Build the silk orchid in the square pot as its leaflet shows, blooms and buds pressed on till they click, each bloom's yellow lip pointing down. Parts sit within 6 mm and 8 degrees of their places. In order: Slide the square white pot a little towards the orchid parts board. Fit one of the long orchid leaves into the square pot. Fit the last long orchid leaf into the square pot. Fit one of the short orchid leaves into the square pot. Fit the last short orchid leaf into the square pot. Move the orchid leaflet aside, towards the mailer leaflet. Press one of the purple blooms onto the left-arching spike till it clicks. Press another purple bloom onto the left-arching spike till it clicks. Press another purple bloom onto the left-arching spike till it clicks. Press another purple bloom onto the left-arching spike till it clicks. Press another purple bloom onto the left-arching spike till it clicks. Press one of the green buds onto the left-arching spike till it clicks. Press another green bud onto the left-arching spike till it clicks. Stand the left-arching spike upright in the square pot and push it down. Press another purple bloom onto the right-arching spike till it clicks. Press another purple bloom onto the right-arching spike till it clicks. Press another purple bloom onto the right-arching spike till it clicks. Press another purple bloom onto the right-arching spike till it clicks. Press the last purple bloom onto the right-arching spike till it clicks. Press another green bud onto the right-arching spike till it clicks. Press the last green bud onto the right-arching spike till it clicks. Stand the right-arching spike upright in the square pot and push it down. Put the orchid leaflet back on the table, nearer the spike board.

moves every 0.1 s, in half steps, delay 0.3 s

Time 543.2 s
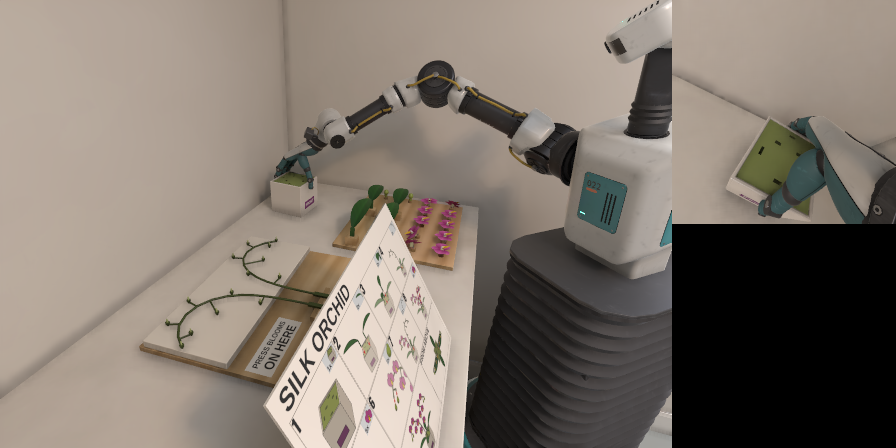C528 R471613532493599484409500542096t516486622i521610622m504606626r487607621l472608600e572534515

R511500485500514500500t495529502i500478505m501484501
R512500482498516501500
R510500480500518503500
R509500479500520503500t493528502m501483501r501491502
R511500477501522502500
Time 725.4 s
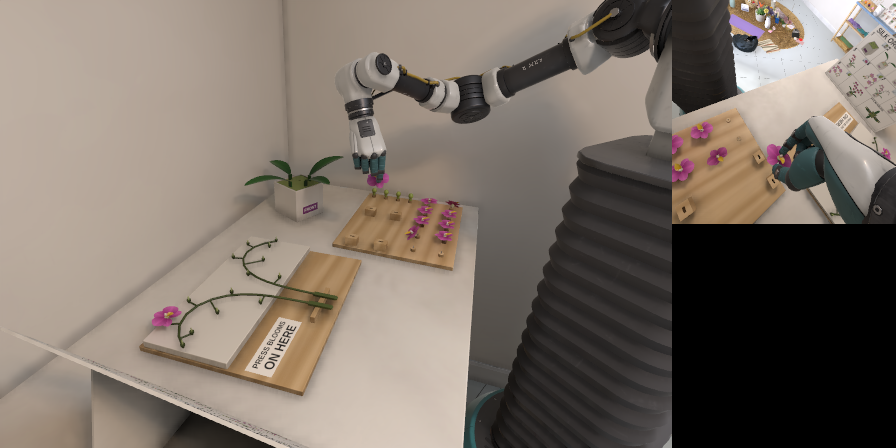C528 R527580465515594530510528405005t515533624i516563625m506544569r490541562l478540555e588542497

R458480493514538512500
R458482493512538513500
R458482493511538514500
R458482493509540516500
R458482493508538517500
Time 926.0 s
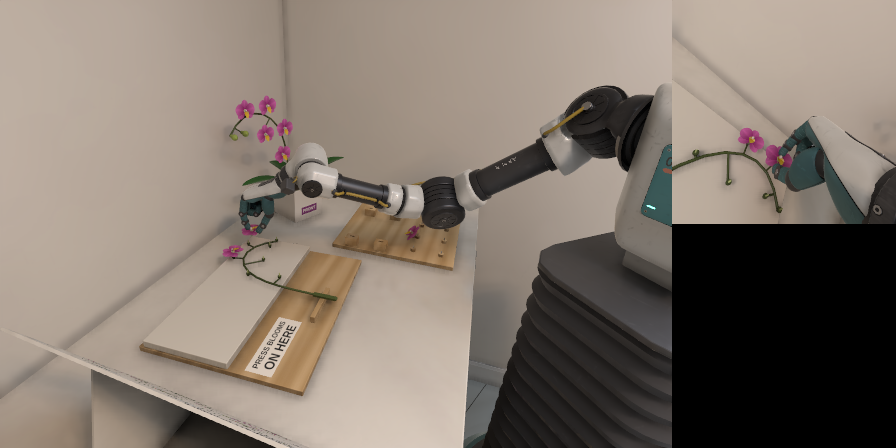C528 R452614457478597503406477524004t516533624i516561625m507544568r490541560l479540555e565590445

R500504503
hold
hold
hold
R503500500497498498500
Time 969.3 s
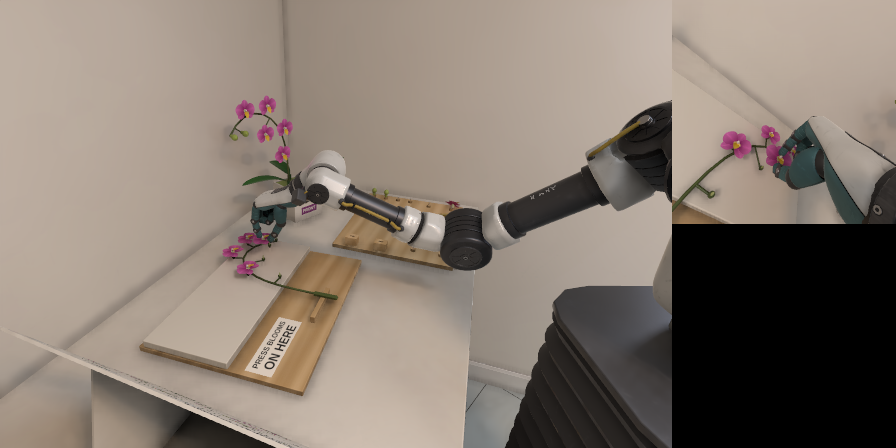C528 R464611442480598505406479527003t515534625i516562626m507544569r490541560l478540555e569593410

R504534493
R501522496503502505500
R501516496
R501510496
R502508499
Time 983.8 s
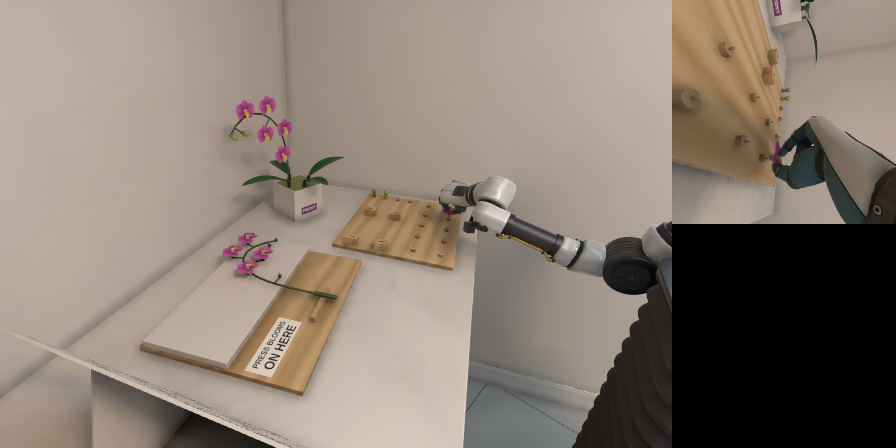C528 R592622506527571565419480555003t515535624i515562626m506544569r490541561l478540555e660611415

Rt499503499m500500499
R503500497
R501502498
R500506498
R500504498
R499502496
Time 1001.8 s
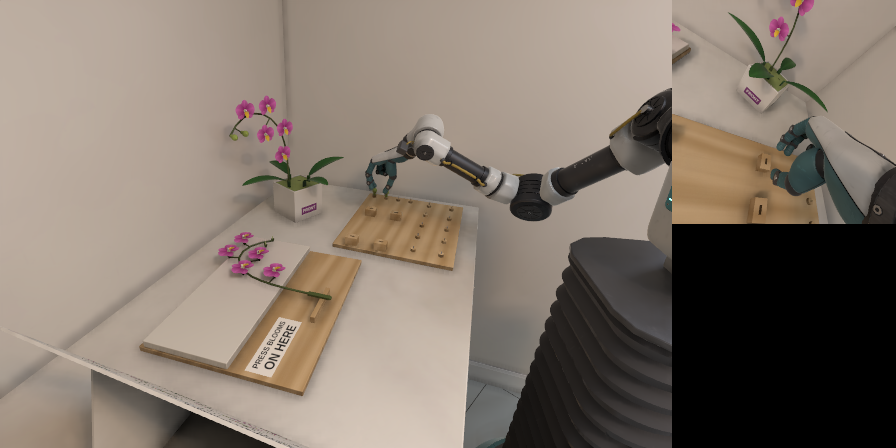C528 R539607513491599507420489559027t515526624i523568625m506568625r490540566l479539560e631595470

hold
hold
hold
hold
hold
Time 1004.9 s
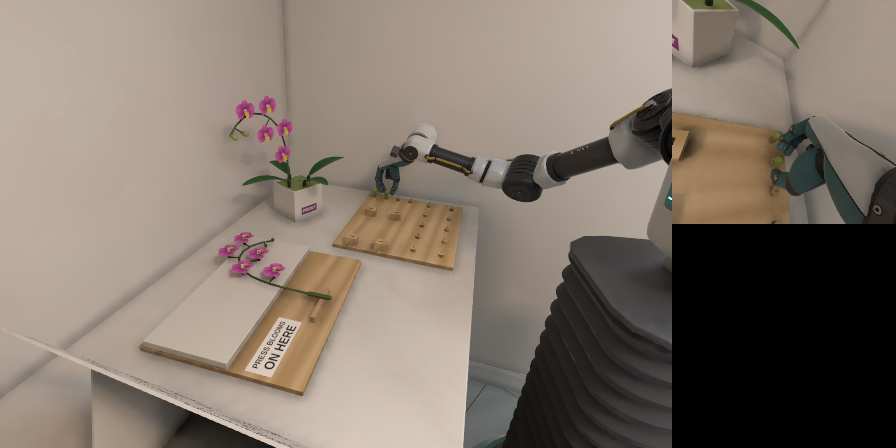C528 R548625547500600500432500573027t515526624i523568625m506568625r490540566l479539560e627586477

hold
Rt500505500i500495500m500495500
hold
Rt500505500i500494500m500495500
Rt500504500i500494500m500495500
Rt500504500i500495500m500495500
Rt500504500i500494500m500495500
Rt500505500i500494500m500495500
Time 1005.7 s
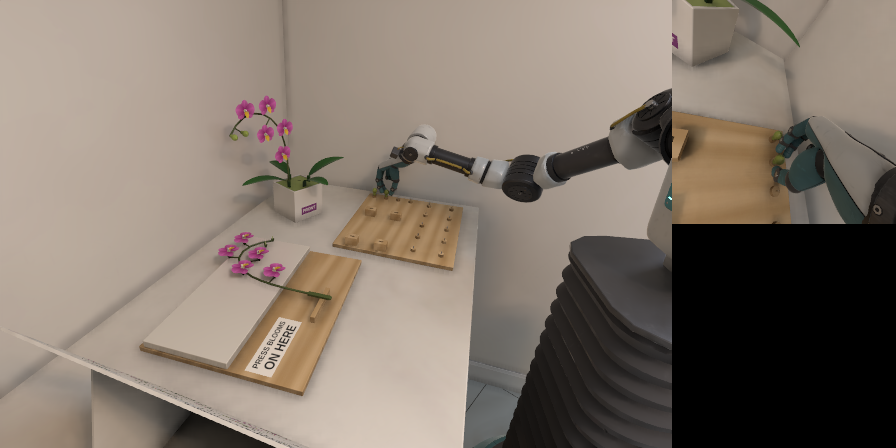C528 R548625547500600500432500573017t515531624i523562626m506563625r490540566l479539560e627586477

Rt500501500i500498500m500499500
Rt501510497i499495498m500496498r500500499l500500499
Rt502520492i498491495m500492495r500500497l500500497
Rt503527489i498488495m499489494l501500497
Rt503525490i498488495r500500497
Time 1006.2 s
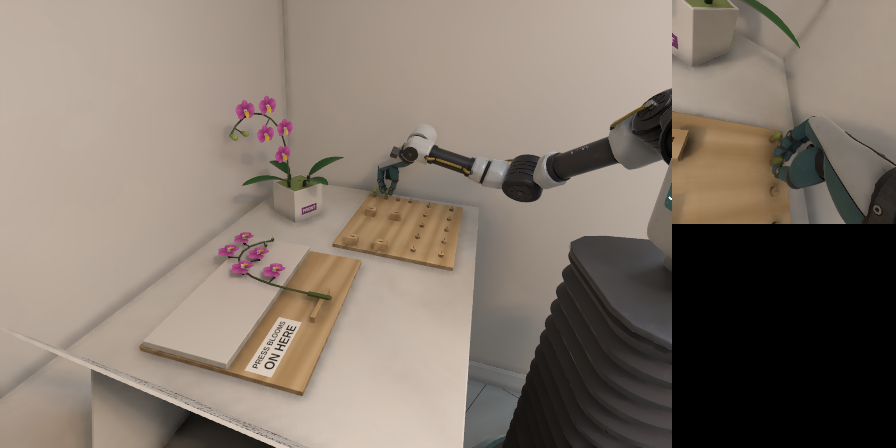C528 R548624547500600500432500573009t515533625i524557626m506558625r490540566l479539559e627586477

Ri497487495m499489495r500500497l501501498
Rt503524490l501500498
Rm500488495r500500497l500500498
Rr500500497l500500498
R500492496
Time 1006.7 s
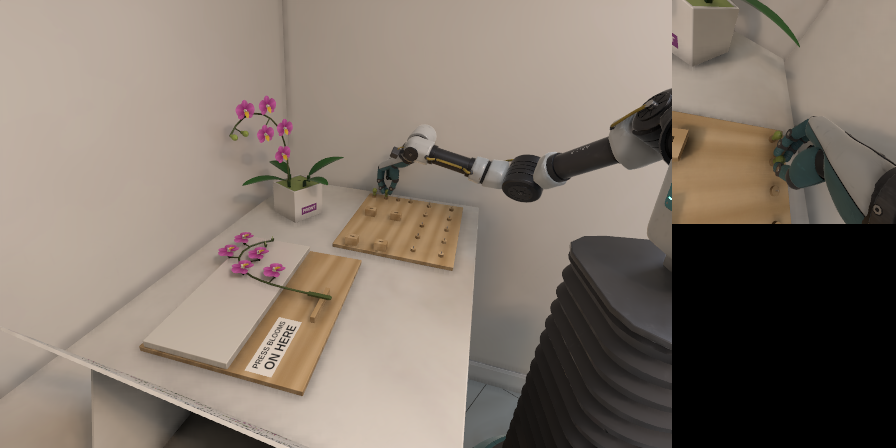C528 R548625547500600500432500573006t515536624i524556625m506557625r490540562l479540556e627586477

R500484496m499488494r500501497l500501498
R502466498
R502440498500502502500
R502416498500504502500r500501499l500501499
R502402496500506500500
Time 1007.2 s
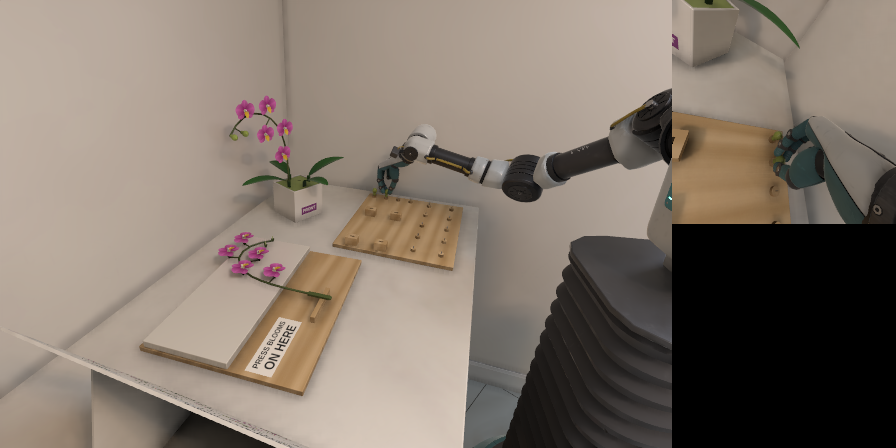C528 R548623547501600500432500573006t515536624i524557625m506557625r490541558l479540553e627585478

R504396496498510498500
R505394494498516498500r499501499
R505402494498522498500
R505418492498524498500
R505442492498522498500
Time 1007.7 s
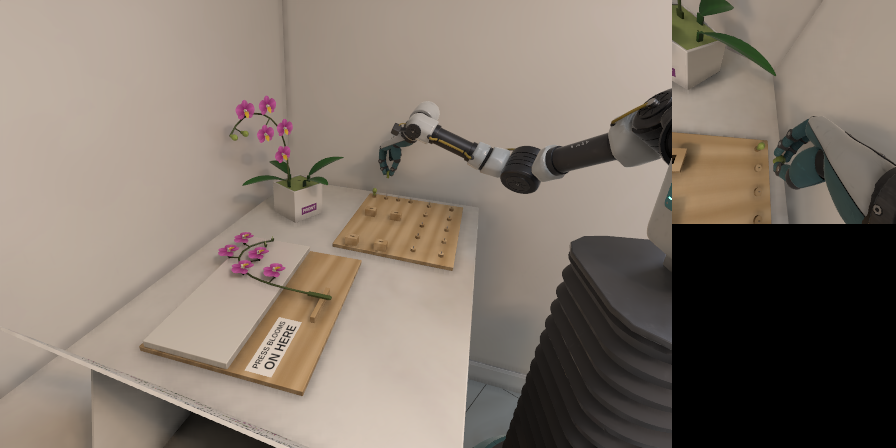C528 R549603546500600500436500577005t515536624i524557625m505557625r490542557l478541551e624579481

R503462494498518500500
R502478496500510500500
R504488498
hold
hold
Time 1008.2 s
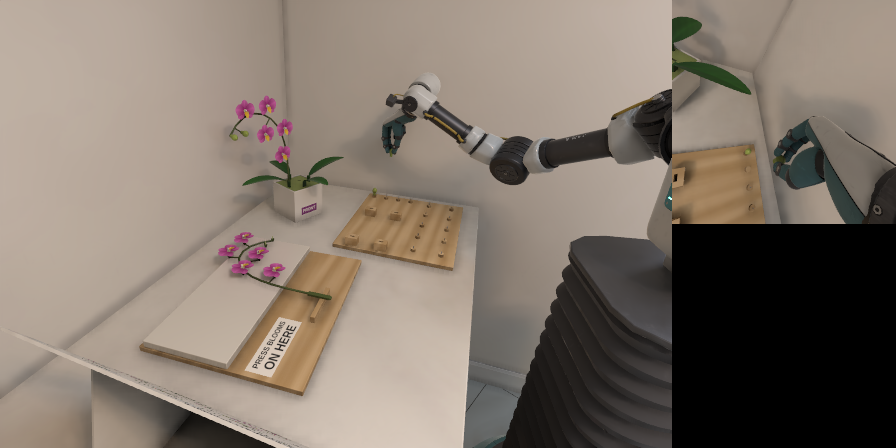C528 R549588546501600498451502587005t515536624i524557625m505557625r490542556l478542551e617575480

hold
B500500501
B502501507
R500496496500502500500 B504502520
B507504535
B510506548
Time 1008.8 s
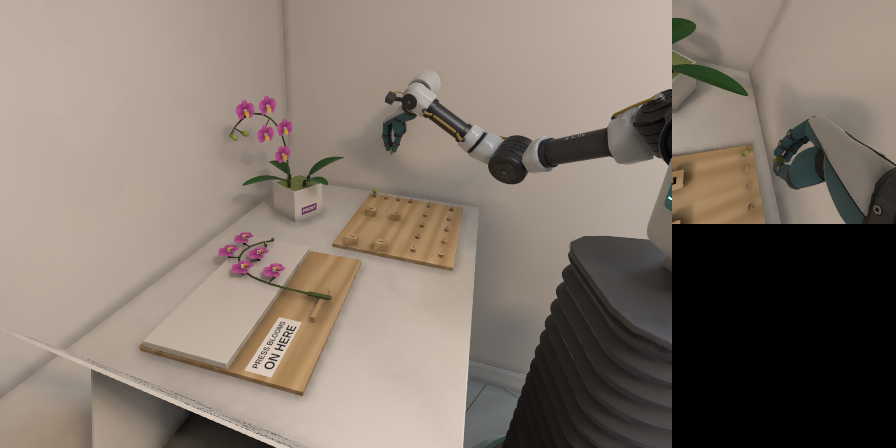C528 R549587545501600499451502587005t515536624i524557625m505557625r490542556l478542551e616575480

B513508560
B514509568
B515510574
B515510576
B515509574
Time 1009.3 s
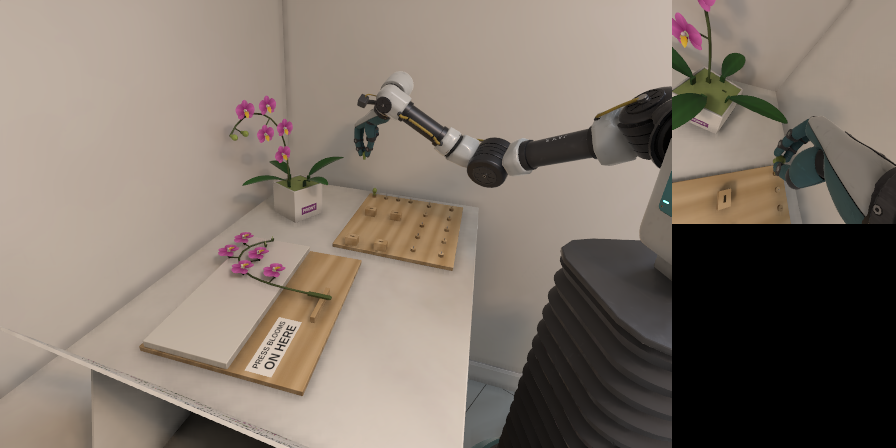C528 R517587524501600499438502579005t515536624i524557625m505557625r490542556l478542551e590575469

Rt502523491i497486495 B514509570
B513508562
B511507552
B508505540
Rt501517494i498490496m501492496r500501499l500500499 B505503526
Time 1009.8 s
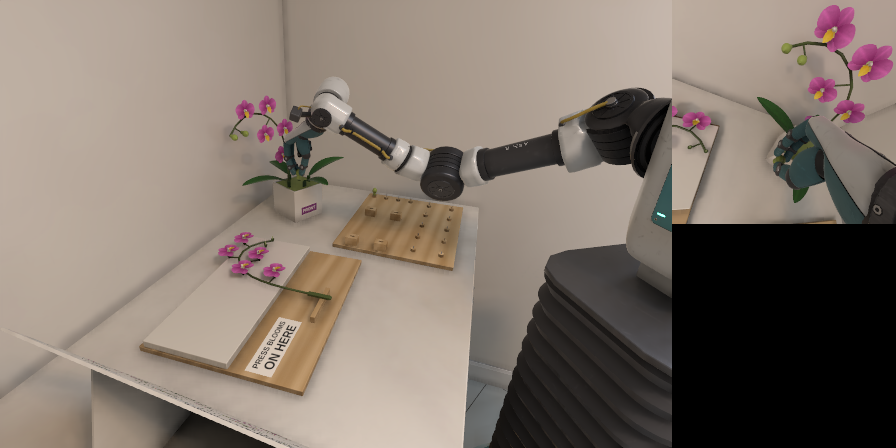C528 R472587479502600499420502559005t515536624i523557626m505557625r490542556l478542551e559575446

Rt501516494 B502501511
Rr500501500
Rt501517494
hold
R501496496t501519493
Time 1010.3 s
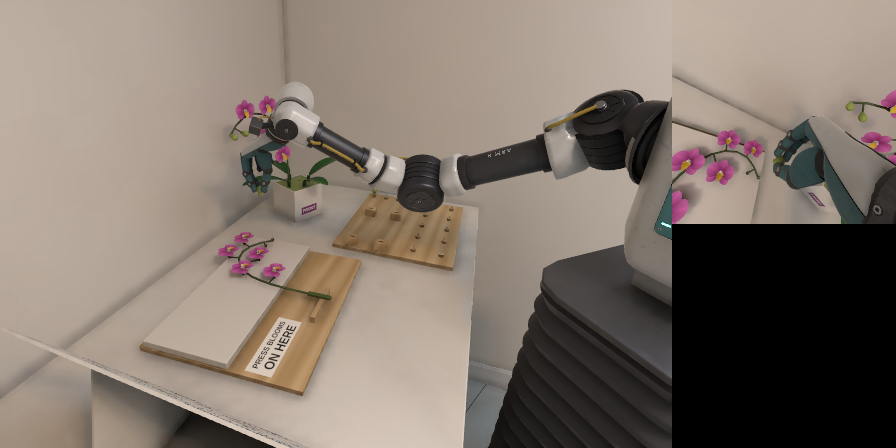C528 R459587458502600500414502551006t515535624i523556626m506557625r490543555l478542550e551575437

hold
Rt502520493
Ri498490496
Rt503521492m499491495
Ri498489495m499490495
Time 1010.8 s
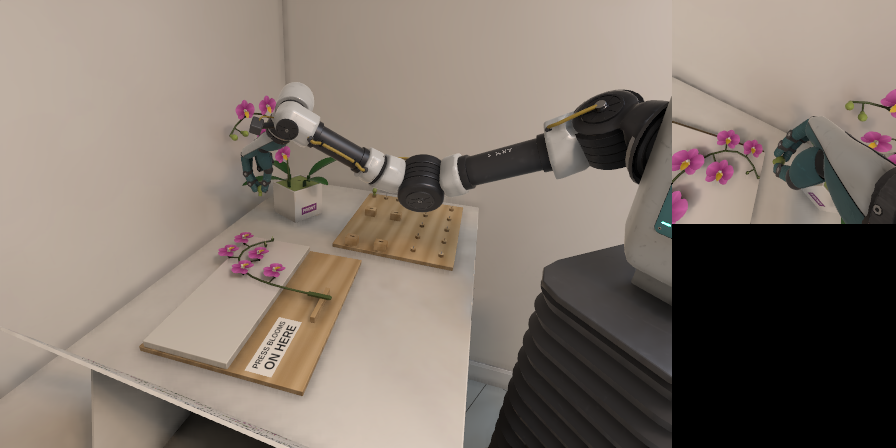C528 R459587458502600499414502551006t514535624i523556626m507557625r490543556l478542550e551575437

hold
R504498498500502500500t503522491
R504506498500510500500
R505520496502518501500t503523491i498488495m499489495
R506550492500528503500
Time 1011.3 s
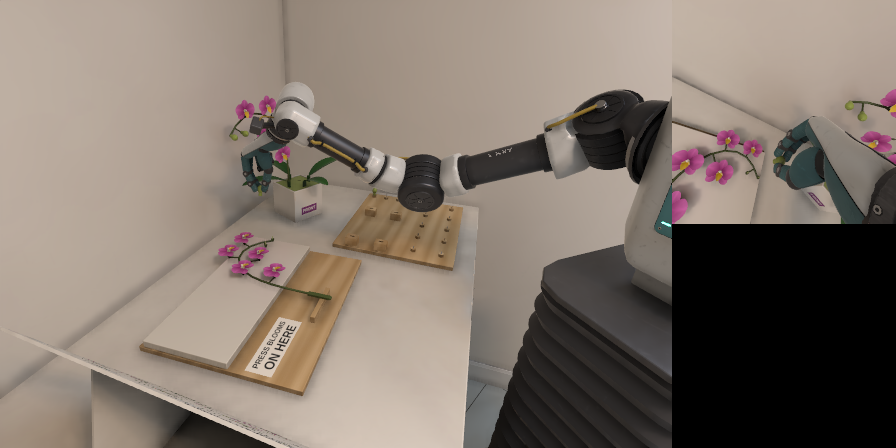C528 R459587458502600499414502551006t514535624i523556625m506557625r490543556l478542550e551575437

R506576492502532504500t504523491
R506590495502528501500i497488495m500488494
R505584496502518501500t504524490
R504566498
R504546498502504501500
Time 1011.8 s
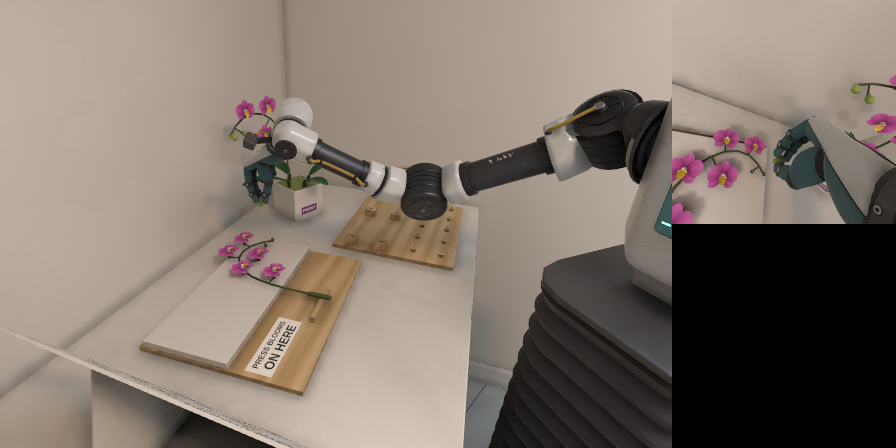C528 R460599457500600500425500567005t515536624i524555625m505557625r490543556l478542550e553582432

R504522498500502500500
R504506498
hold
hold
R501502498506500492500
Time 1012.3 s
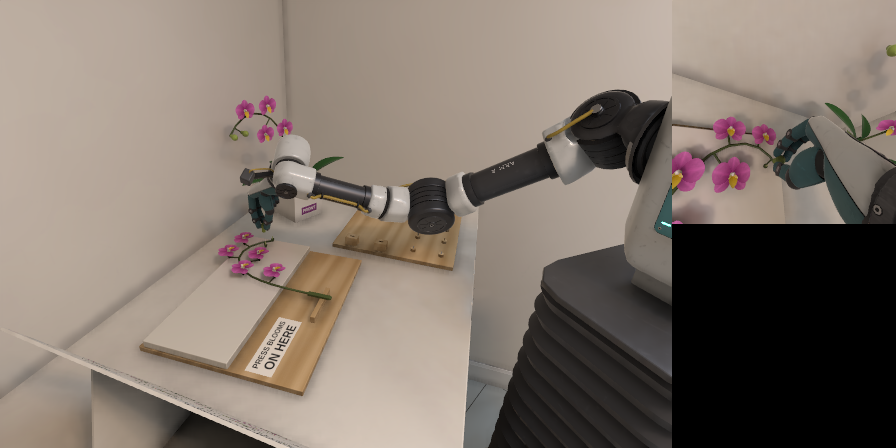C528 R460612457500600500430500571005t515536624i525556625m506557625r490543556l478542550e555585431

R500510497512500484500
R496516495514498481500
R496518495514498481500
R500520497511500486500
R504516498506500492500
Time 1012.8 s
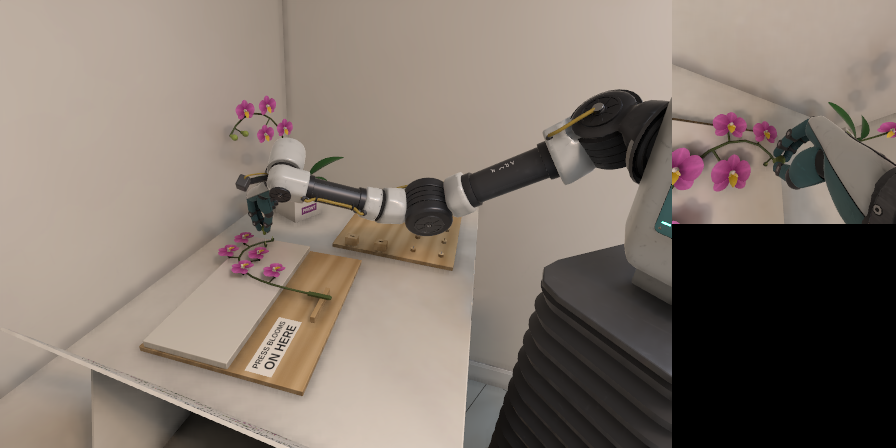C528 R460614457509599506430502571005t515536624i525556625m506557625r490543556l478542550e551584426

R504510498
hold
hold
hold
Ri496487495
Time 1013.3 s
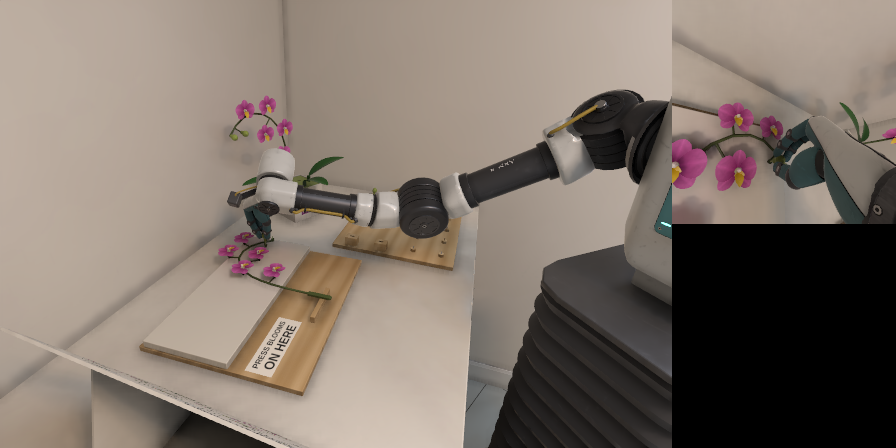C528 R460618457516598510429504571005t515536624i525556625m506557625r490543556l478542550e549582421

R503496500
R503502500
R504506501
R506512499t502519492i498488495m500490495
R504514498t502520492
R504514498t502523490i497486494m500488494
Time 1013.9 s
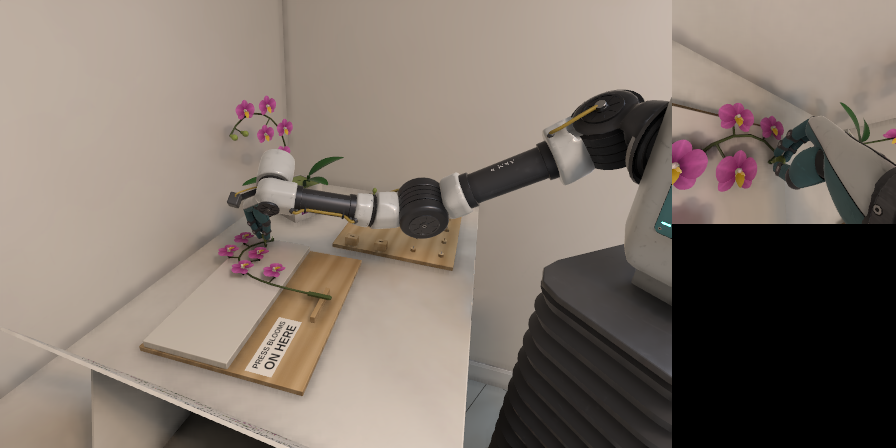C528 R459619457515598511430503571005t516537624i523556625m506557625r490543556l478542550e549582421

Rt502524490i497487494m499489494
hold
Ri497488495m499489495
hold
R504510498
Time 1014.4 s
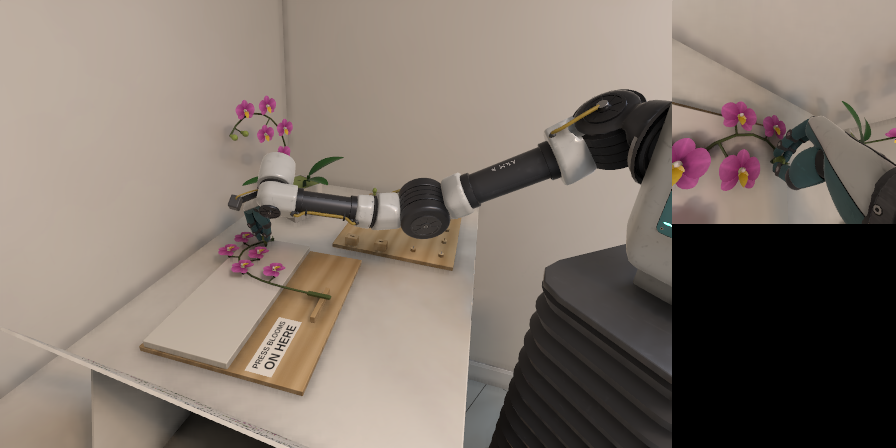C528 R459620457515598511430503571005t516536624i524555625m506556624r490543556l478542550e549582421

R504516498
R504520498
hold
R503512500
R504500498
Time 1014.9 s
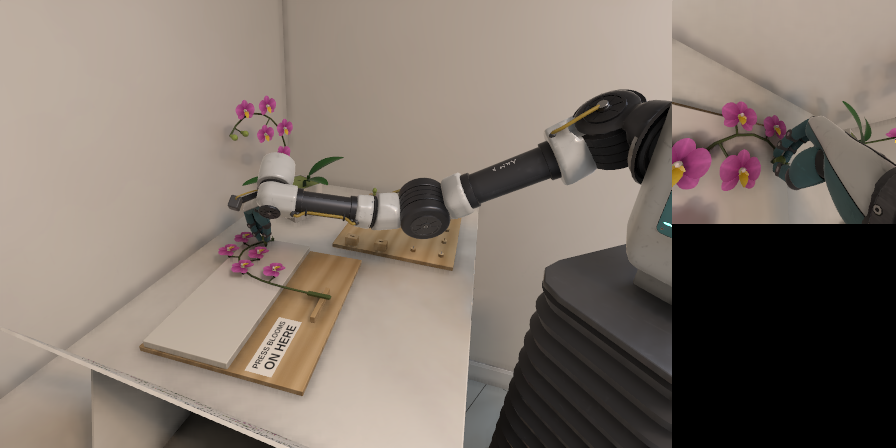C528 R459620457515598511430503571005t516536624i524555625m506556624r490543556l478542550e548582421

R504498498
R504498498
hold
hold
Rt501512496i498494498m500494498
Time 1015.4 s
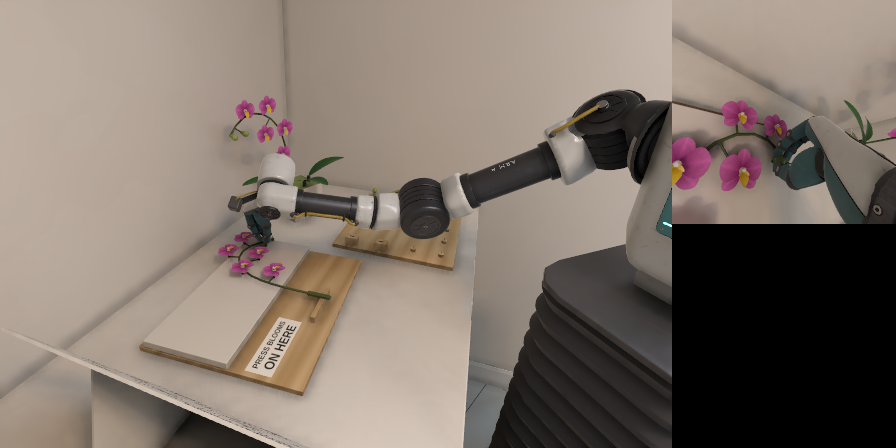C528 R459621457515598511430503571005t516536624i524555625m506557625r490543556l478542550e549582421

Rt500499500i500499500m500499500
Rt500498500i500502500m500502500
Rt500496500i500504500m500504500
Rt500490500i500512500m500511500r500499502l500499501
Rt499490500i500514500m500513500r500498506l500499503
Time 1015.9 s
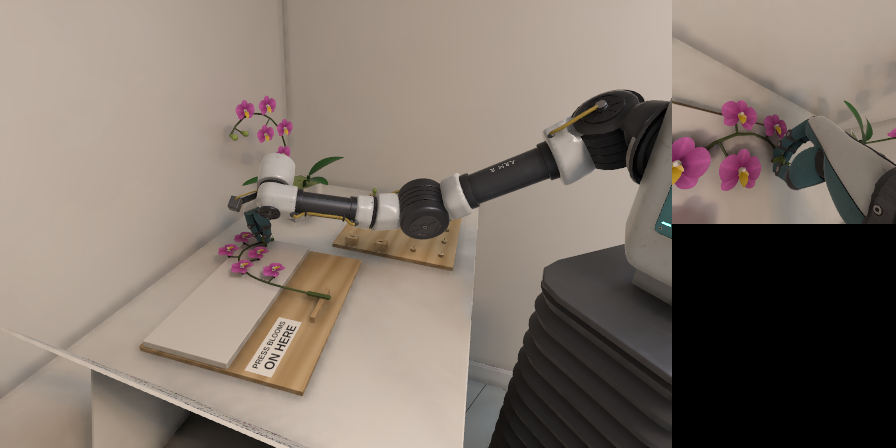C528 R459621457515598511430503571008t516534624i525556625m506558625r490543556l478542550e549582421

Rt499494500i499509500m500508500r500499504l501497504
Ri499503500m500502500r500497504l501499506
Rr500498504l501499503
Rr500499505l501500502
Rl501500502
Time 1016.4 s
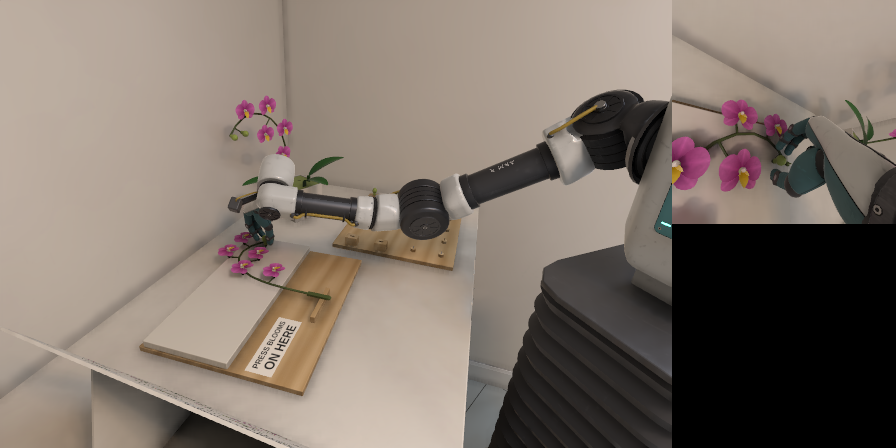C528 R459621457516598510430504571030t515524624i524570625m506570625r490542561l478539554e549583421

hold
Rl500500502
hold
Rl500500501
R504494498
R502486497t500505499i500497499m500498499r500500499
R502476497501500498500t500499500i499500500m500501500r501500500
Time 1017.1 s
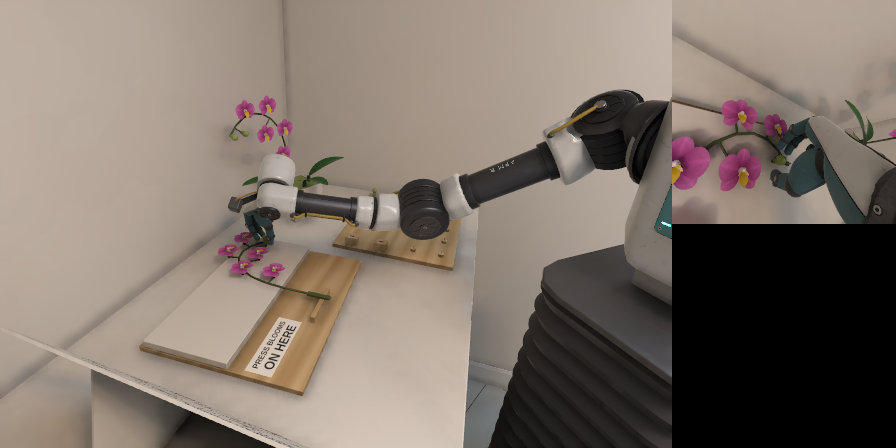C528 R460621457516598510430504571030t515524624i524569625m506569625r490540566l479539559e549583421

R509456494t500504500i500498500m500498500r500500499
R523442489t501507499i499497500m500497500r500500497l500500498
R545444483t501512498i500494499m500494499l501500497
R563452479t500497500i500501500m500501500r500500501l500500501
R577466473m500503501l500500502
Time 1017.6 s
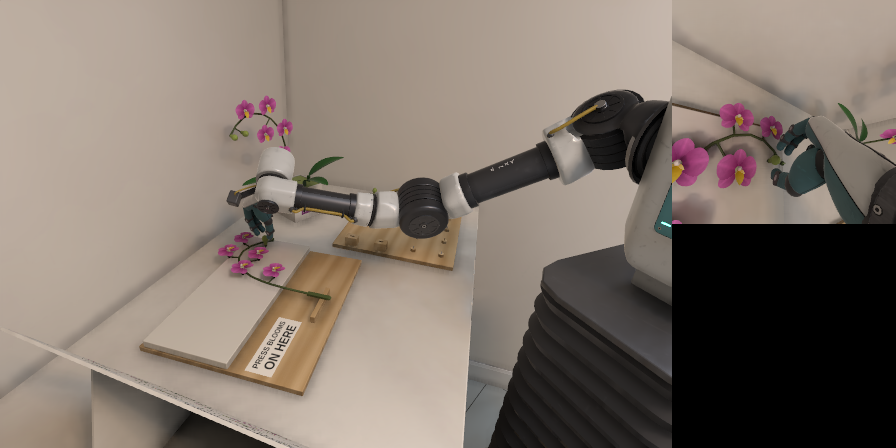C528 R461614456516598511430504571023t515529624i523567625m506567625r490540565l479539559e549583422

R584472470t499492502
R583484469r500500501
R576490471
R562498476i500501500
R546502484
